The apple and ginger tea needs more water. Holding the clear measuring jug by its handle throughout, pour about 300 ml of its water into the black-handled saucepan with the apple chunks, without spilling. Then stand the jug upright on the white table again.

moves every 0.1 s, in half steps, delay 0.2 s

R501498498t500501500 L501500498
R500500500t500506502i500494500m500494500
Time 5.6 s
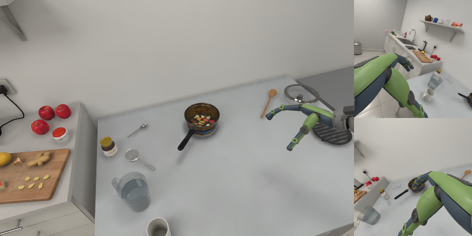C544 R576633368421561492486495599118t515472641i523610644m506610644e624550270 L494615230497562579599512495118t515527641i523390644m506390644e570554109

R498502499t500511502i500488500m500488500
R492510504497498497500t500511504i500488500m500488500 L501498498
R484520509496496492500t500512501i500488500m500488500
R473534518494492487500t500510500i500488500m500488500
R459550526492490480500t500506498i500488500m500488500
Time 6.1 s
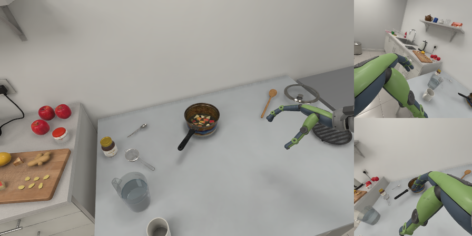C544 R575634368421561491486496599101t515483644i523598644m506599644e624550271 L494616230497562579599512495118t515527641i523390644m506390644e570554109

R444568534489488475500t500505499i500488500m500488500
R429580539491486470500t500506501i500495500m500495500
R415586545495484466500i500496500m500495500
R404586545497484465500t500508499
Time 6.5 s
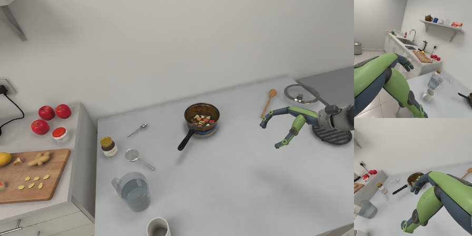C544 R568643373429569483480503598080t515489646i523583644m506584644e622552282 L494615230497562579599512495118t515527641i523390644m506390644e570554109

R395580547503484465500t500506500i500498500
R388574544509484467500t500501500i500496499m500498499
R381564540515482469500t500510503i499490499m500495499
R374556535518482472500t500503501i500498500m500499500
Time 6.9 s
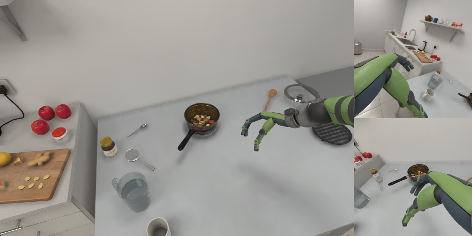C544 R554658380446581476472510595067t515499645i523581644m506581644e617558298 L494615230497562579599512495118t515527641i523390644m506390644e570554109

R369544529523482476500t500501500i500503501m500502501
R368536522526484479500m500503501
R366526515529484484500t500498499
R362518508530482487500
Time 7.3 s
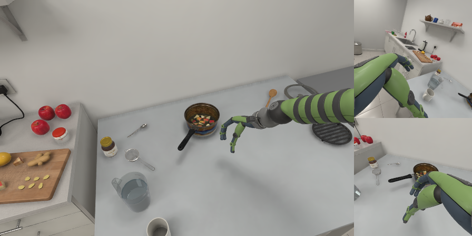C544 R534668387462590480463506593062t515502646i523579644m506580644e608564310 L494615230497562579599512495118t515527641i523390644m506390644e570554109

R360510501530482491500
R358504494530482493500
R359498486531482496500
R360494477530480498500
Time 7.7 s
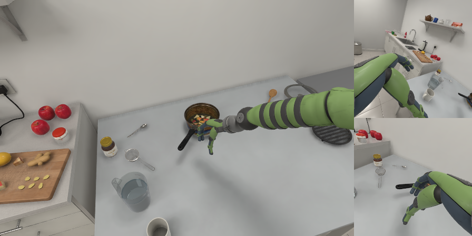C544 R511672389471595491454494589065t515501645i523580644m506581644e592568313 L494616230497562579599512495118t515527641i523390644m506390644e570554109

R362490470529480501500
R365486462528480503500
R368482455528480505500
R368478448527478507500
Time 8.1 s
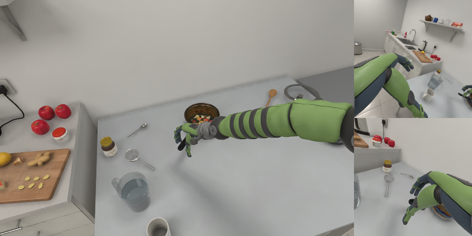C544 R488672386472596504444480581065t515501645i523580644m506581644e576572310 L494616230497562579599512495118t515527641i523390644m506390644e570554109

R371476443525478507500
R375476438525478508500
R380474431524478510500
R384472426521478512500
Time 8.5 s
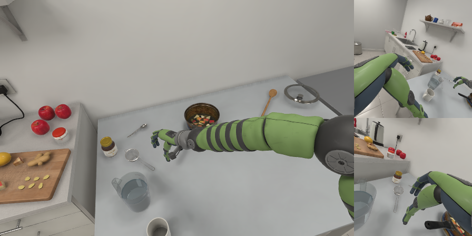C544 R465668379468594514436467569065t515501645i523580644m506581644e564575305 L494616230497562579599512495118t515527641i523390644m506390644e570554108

R388472419521478512500
R391472416520478511500
R394474415519478513500
R396480420517478512500
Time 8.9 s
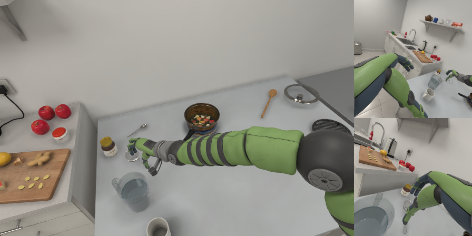C544 R445664367460589522430455556065t515501645i523580644m506581644e556577300 L494616230497562579599512495118t515527641i523390644m506390644e570554108

R400488434515480511500
R405502451512484508500
R414514468511488506500
R424526487507492504500
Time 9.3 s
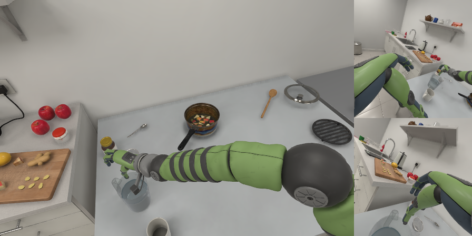C544 R428661355452584525427446542065t515501645i523580644m506581644e548582297 L494616230497562579599512495118t515527641i523390644m506390644e570554108

R439528500505494504500
R453528507
R471522511
R483512507
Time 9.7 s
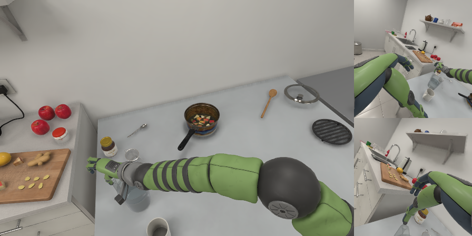C544 R415665353449582526426443537065t515501645i523580644m506581644e540592298 L494616230497562579599512495118t515527641i523390644m506390644e570554108

R492506504
hold
hold
hold
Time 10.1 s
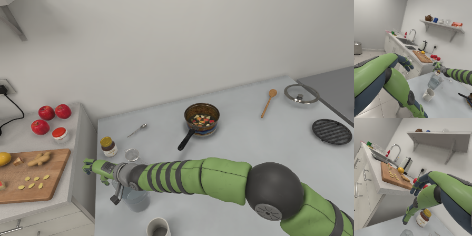C544 R411667354449582526426443536065t515501645i523580644m506581644e538595299 L494616230497562579599512495118t515527641i523390644m506390644e570554108

hold
hold
R503496499
R505494498
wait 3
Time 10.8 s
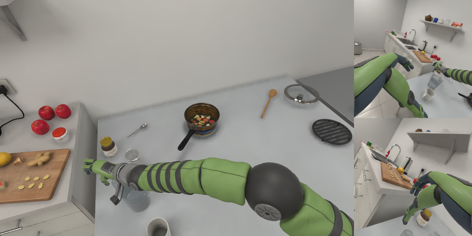C544 R411667354449582526426443536065t515501645i523580644m506581644e538594299 L494616230497562579599512495118t515527641i523390644m506390644e570554108

hold
R502502501
R502508501
R502520501
R503532499
R503544499
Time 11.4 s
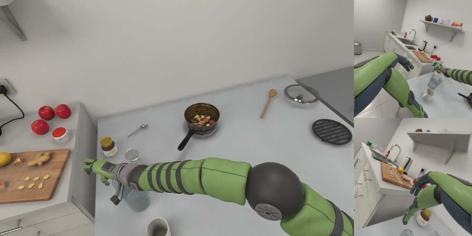C544 R412668354449582526426443536065t515501645i523580644m506581644e538595299 L494616230497562579599512495118t515527641i523390644m506390644e570554108

R502550501
R502546505
R502538511500502500500
R504522520
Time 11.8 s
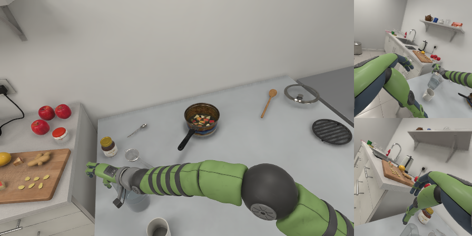C544 R412676354449582526426443536065t515501645i523580644m506581644e536599300 L494616230497562579599512495118t515527641i523390644m506390644e570554108

R505510527500504500500
R507502534500504500500
R510498539500506500500
R513498542499506502500
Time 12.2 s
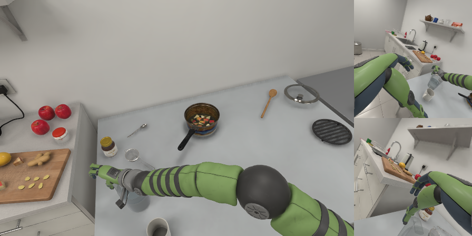C544 R412680358449582526427443537065t515501645i523580644m506581644e536602302 L494616230497562579599512495118t515527641i523390644m506390644e570554108

R517498542499506502500
R522496541500506500500t499500500
R524496540500506500500
R525494538500506500500
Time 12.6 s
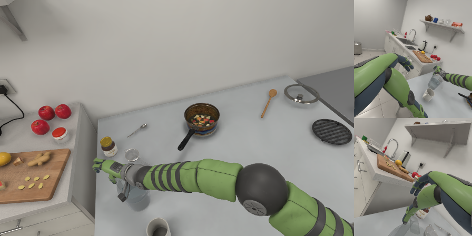C544 R414680365450582527428443540065t516501645i523580644m506581644e537603305 L494616230497562579599512495118t515527641i523390644m506390644e570554108

R523492531t499499500
R516484520502504501500
R509474510
R503454499
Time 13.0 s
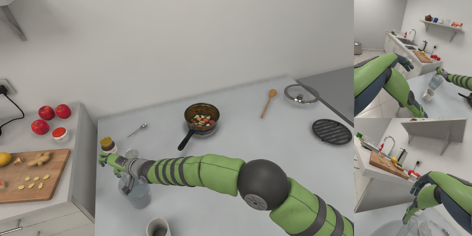C544 R418680371451582529430443542065t515501645i523580644m506581644e538603307 L494616230497562579599512495118t515527641i523390644m506390644e570554108

R500434494500498500500
R498420493
R499420496
R499436497
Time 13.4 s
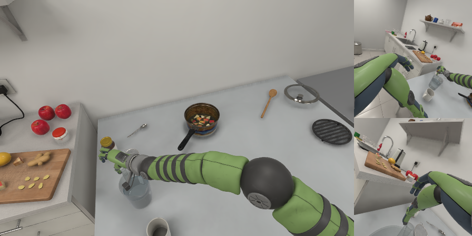C544 R418672371451582530430442542065t515500645i523580644m506581644e540598305 L494616230497562579599512495118t515527641i523390644m506390644e570554108

R503456499
hold
hold
R501496498
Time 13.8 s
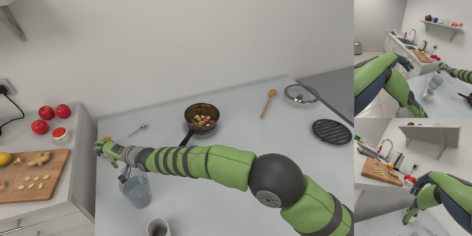C544 R418663371451582529430443542065t515500645i523580644m506581644e542595304 L494616230497562579599512495118t515527641i523390644m506390644e570554108

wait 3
R503498499
R504498499497502501500
R506500502493502502500
R509500505488502504500
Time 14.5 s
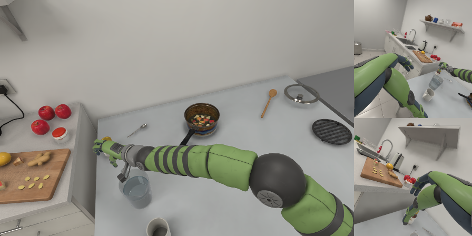C544 R418662371451582529430443542065t515500645i523580644m506581644e542595304 L494616230497562579599512495118t515527641i523390644m506390644e570554108

R514502509481502506500
R518502515473502510500
R523506519464502511500
R526506522459502514500
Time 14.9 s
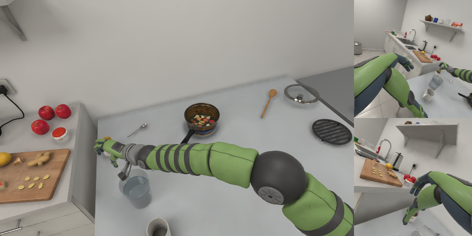C544 R419663372449583524431444547065t515500645i523580644m506581644e545595308 L494616230497562579599512495118t515527641i523390644m506390644e570554108

R528506522455504514500
R530506523452504515500
R530508525451506515500
R530508525451506515500
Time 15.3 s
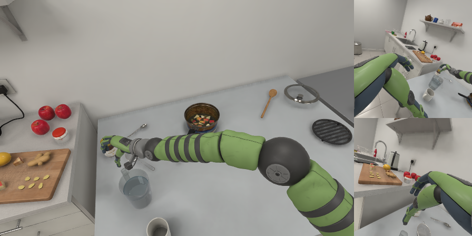C544 R423664374443582506436452560065t515500645i523580644m506581644e553599320 L494616230497562579599512495118t515527641i523390644m506390644e570554108

R530508525451506513500
R530510523451506513500
R530510523450508510500
R528512522450508510500
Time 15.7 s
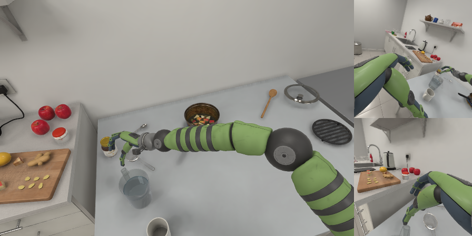C544 R427666377437576485442466574065t515500645i523580644m506581644e561605331 L494616230497562579599512495118t515527641i523390644m506390644e570554108

R528510522451508508500
R529512520451508507500
R529512520449508506500
R529512520450510504500
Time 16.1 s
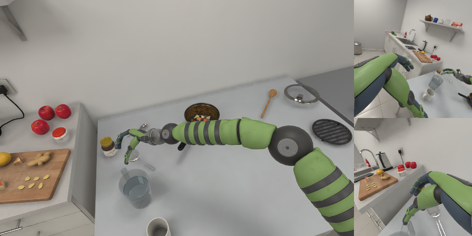C544 R431667381432566468447486584065t515500645i523580644m506581644e566611337 L494616230497562579599512495118t515527641i523390644m506390644e570554108

R529512520450510504500
R529514520451510502500
R528512518451510502500
R528512518451512500500
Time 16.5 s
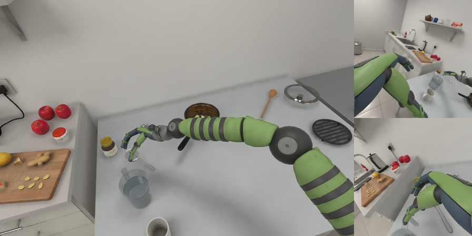C544 R435669384428553455452510587065t515500645i523580644m506581644e569616340 L494616230497562579599512495118t515527641i523390644m506390644e570554108

R528514518451512500500
R526516515452512498500
R523524514452512498500
R516530508453512496500
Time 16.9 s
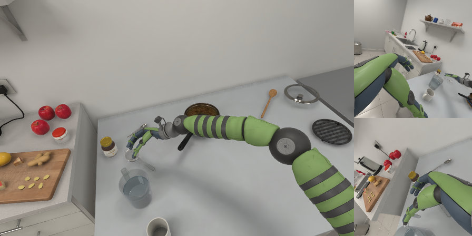C544 R440671387425538446457534584065t515500645i523580644m506581644e569619342 L494616230497562579599512495118t515527641i523390644m506390644e570554108

R508546501454512497500
R498558493457512496500
R489566488463510496500
R484568486472508497500
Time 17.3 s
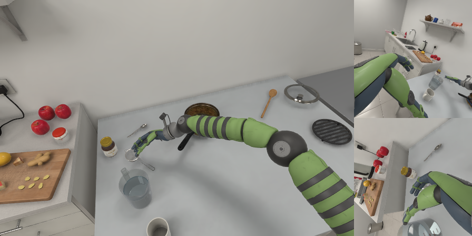C544 R442676388421524443464556574065t515500645i523580644m506581644e568625343 L494616230497562579599512495118t515527641i523390644m506390644e570554108

R484560486480506497500
R486546487488504498500
R491528489
R496516492
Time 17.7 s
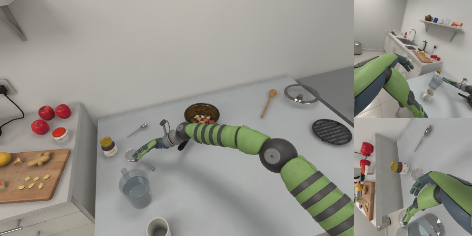C544 R439687386419516443468569565065t515500645i523580644m506581644e564633342 L494616230497562579599512495118t515527641i523390644m506390644e570554108

R499504497500500500500
R501500498
hold
hold
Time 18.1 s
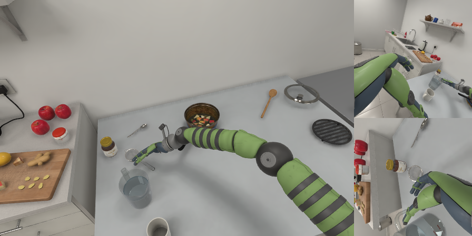C544 R438690385419516444469570564065t515500645i523580644m506581644e563635342 L494616230497562579599512495118t515527641i523390644m506390644e570554108

hold
hold
hold
R501496496
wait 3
R499498497
R498500495
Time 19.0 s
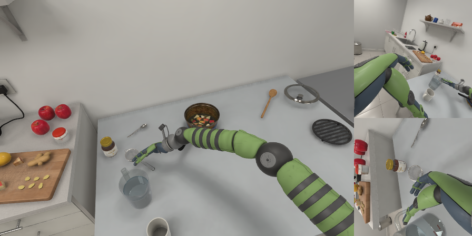C544 R438691385419516443469570564065t515500645i523580644m506581644e563635342 L494616230497562579599512495118t515527641i523390644m506390644e570554108

R491508489
R486514480
R476522473
R471526469
R467524467
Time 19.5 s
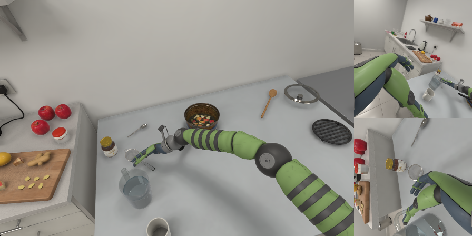C544 R436692384419516443469570564065t515500645i523580644m506581644e562636341 L494616230497562579599512495118t515527641i523390644m506390644e570554108

R467518467500502500500
R467510466
R468504464
R469498460
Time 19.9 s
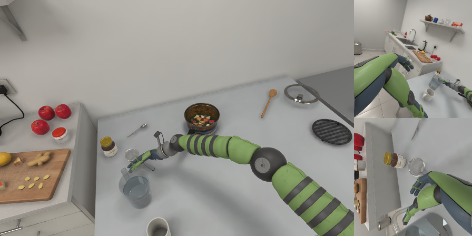C544 R431697379419516444469570564065t515500645i523580644m506581644e558639339 L494616230497562579599512495118t515527641i523390644m506390644e570554108

R471496461500500500500
R472496463
R475496468
R481500475
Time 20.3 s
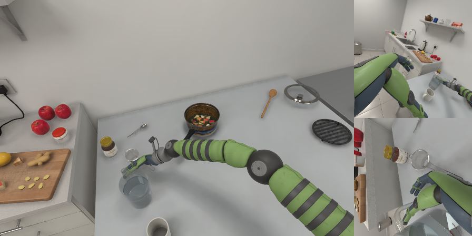C544 R425697373419516444469570564065t515500645i523580644m506581644e555638337 L494616230497562579599512495118t515527641i523390644m506390644e570554108

R486500480
R490500486
hold
hold
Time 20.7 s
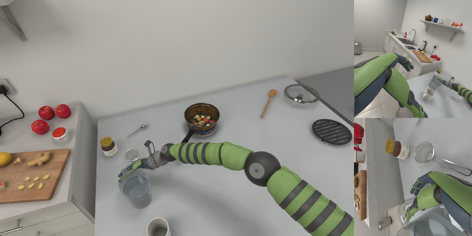C544 R422697369419516444469570564065t515500645i523580644m506581644e553638336 L494616230497562579599512495118t515527641i523390644m506390644e570554108

hold
Rt500502500i500497500m500497500
R501498496t500507501i500491500m500491500
Rt500511501i500488500m500488500
R502496494498500499500t500512501i500487500m500488500
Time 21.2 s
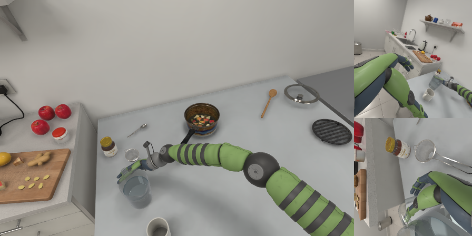C544 R421698368419516444469570564060t515502645i523577644m506578644e552638336 L494616230497562579599512495118t515527641i523390644m506390644e570554108

Rt500511501i500487500m500487500
R502494494497500497500t500512501i500487500m500487500
R502496494t500512500i500494500m500494500
R502496494497500497500t500510500i500495500m500494500
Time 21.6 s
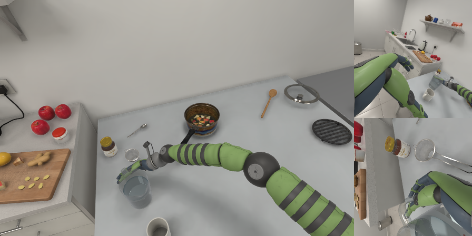C544 R421697368419516444470571563030t515516647i523561644m506561644e552638336 L494616230497562579599512495118t515527641i523390644m506390644e570554108

R504498495t501503500i500496498m500499499
R504496495497500497500t501512500i499490495m500495497
R502496494497500497500t502524499i497485492m500493495
R502494494495500496500i498488495m500494497
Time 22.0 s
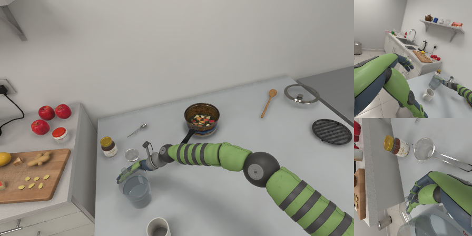C544 R422697367419516444471573562016t515524647i523553642m506556643e552636335 L494616230497562579599512495118t515527641i523390644m506390644e570554108

R499496496492500493500t501519498i499490498m500491498
R499498496488502492500t501507499i500495500m500493500
R499498496485504489500t501499500i500499502m500495501
R499496496483504488500t501496500i500502502m499497501
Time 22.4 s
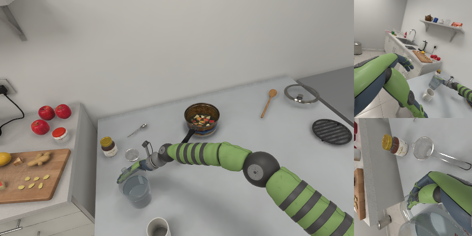C544 R422697367419517443474576560000t514534647i522545640m507553642e551636334 L494616230497562579599512495118t515527641i523390644m506390644e570554108

R499494496482504485500t502497500i501503502
R498492495482504485500t502498500
R499486496484504486500t504499500i501503501
R501476496485502489500t504499500m499496498
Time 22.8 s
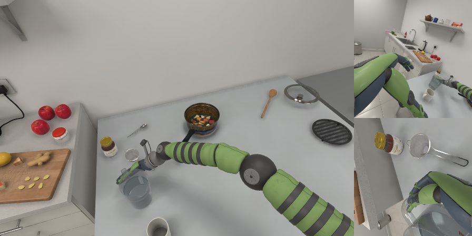C544 R421697366419517444481582553009t512527647i523547642m507555645e548636332 L494616230497562579599512495118t515527641i523390644m506390644e570554108

R503464497
R503452499494500494500t505499500m499495498
R501446496496500494500
R503448497
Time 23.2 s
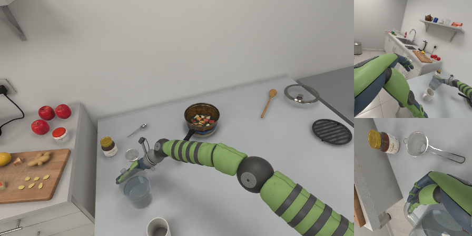C544 R421694366419517444484586549013t509525646i523549643m507556645e547634330 L494616230497562579599512495118t515527641i523390644m506390644e570554108

R504456495496500492500i500506501m498499499
R503468497496500492500
R503478497
R503488497496500492500i500501500
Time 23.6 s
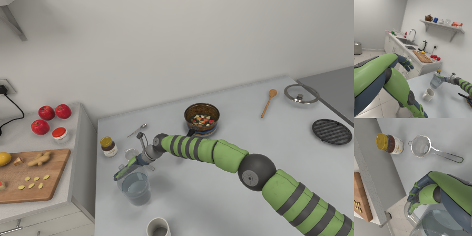C544 R421687366419518444485586548015t509526646i523554644m508558645e546630330 L494616230497562579599512495118t515527641i523390644m506390644e570554108

Rt506500500i500499499m498496498
Rt506501500
hold
hold
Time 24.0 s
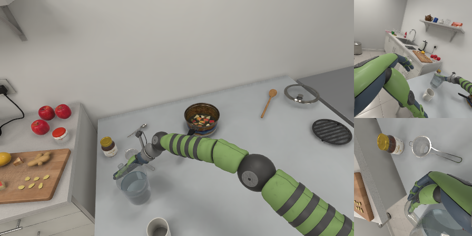C544 R421686366419518444486587548015t508527646i523554643m508559645e546631329 L494616230497562579599512495118t515527641i523390644m506390644e570554108

Rt507498501
hold
R506494494i500501501
hold
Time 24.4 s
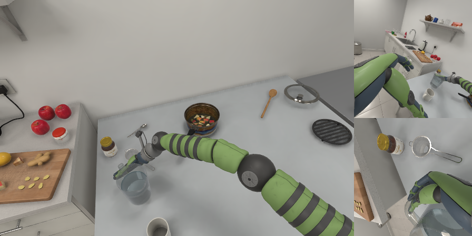C544 R421686366419518444486587548014t508527646i523554643m508559645e546631329 L494616230497562579599512495118t515527641i523390644m506390644e570554108

Rt507501501i500499500
Rt507502501m498495499
hold
Rt507500500
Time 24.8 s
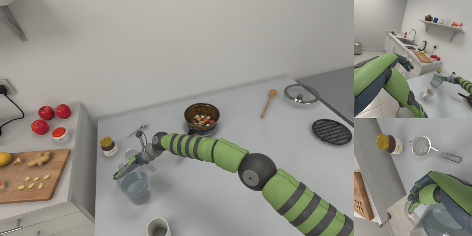C544 R421686366419518444486587548013t508528646i523554643m508559645e546630329 L494616230497562579599512495118t515527641i523390644m506390644e570554108

hold
Rt506498500
R505492498i500501500
R506486500498502495500t507498501m498495498
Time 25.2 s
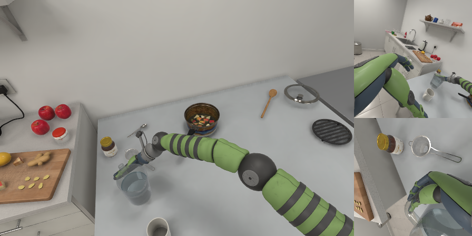C544 R421686366419518444486587548014t508528646i523553643m508560645e546630329 L494616230497562579599512495118t515527641i523390644m506390644e570554108

R511476504
R516462510498504495500t507498501
R524446517498506495500t507499501
R530428523498510495500t507501501i500499500
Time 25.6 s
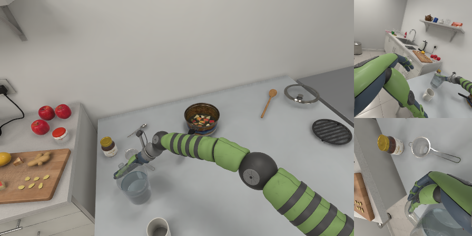C544 R422684367419518444487587548015t508527646i523554643m508559645e547628330 L494616230497562579599512495118t515527641i523390644m506390644e570554108

R538414530498512495500t507504500i499497499m498494498e538436507
R545404536498516495500t507504500e545430505
R553402543498518495500e545430505
R559410550496520494500t507501501i500496500m498491498e546430497
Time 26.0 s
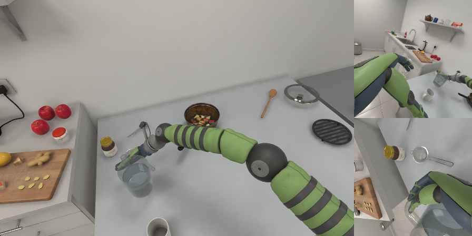C544 R427672372415518450490587549012t508529646i522552642m508559645e554617331 L494616230497562579599512495118t515527641i523390644m506390644e570554108

R567420557496522494500t507499501e546434495
R575436566498524495500t507498501i501498501e550438496
R582454570498528495500e551446498
R590470577498530495500t507499501e553452499
